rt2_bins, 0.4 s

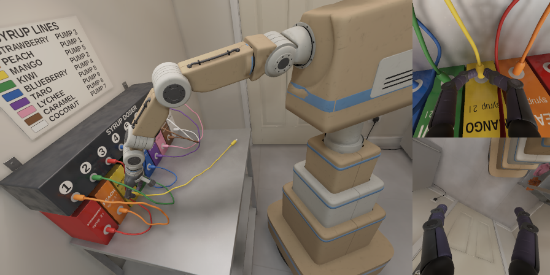R 271 -347 285, 0 0 -100, 0 100 0, 126, tips 0 -74 146, 0 74 147. L 107 852 53, 19 39 -90, -83 56 7, 7, tips 0 11 145, 0 -13 146. Base. Camera -477 569 609, 82 -8 -57, -25 -94 -22

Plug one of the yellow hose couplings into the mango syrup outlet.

0 127 127 128 128 128 128 0 128 128 128 128 128 128 131 133 128 129 128 128 255 128 127 127 128 130 126 128 128 128
